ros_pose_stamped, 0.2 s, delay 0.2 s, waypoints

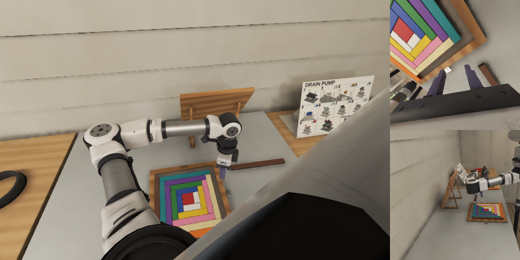R 432 -313 85, -16 8 -98, 62 -76 -16, 46. Base. Camera 236 -44 657, 57 -38 -73, -56 -83 0
pose: {position: {x: 0.4324, y: -0.3129, z: 0.0847}, orientation: {x: -0.937, y: -0.337, z: 0.063, w: 0.064}}
gripper: {position: 0.0458}
base: {forward: 0.0000, left: 0.0000, turn_left: 0.000}

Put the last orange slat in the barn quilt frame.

pose: {position: {x: 0.3949, y: -0.3540, z: 0.0848}, orientation: {x: -0.961, y: -0.267, z: 0.060, w: 0.048}}
base: {forward: -0.0001, left: -0.0001, turn_left: 0.000}
